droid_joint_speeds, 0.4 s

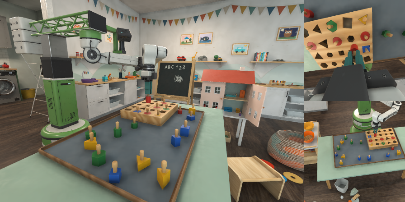R joints -47 83 81 99 -83 -99 -51, 795 -24 907, 1 0 -100, 0 -100 0, 12. Torso joints 321. Base. Camera 1152 -730 1050, -41 88 -24, 90 43 3

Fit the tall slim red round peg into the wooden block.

[-0.67, -0.01, 0.04, 0.49, -0.07, -0.01, 0.17, 1.00, 0.000, 0.000, 0.000, 0.000]
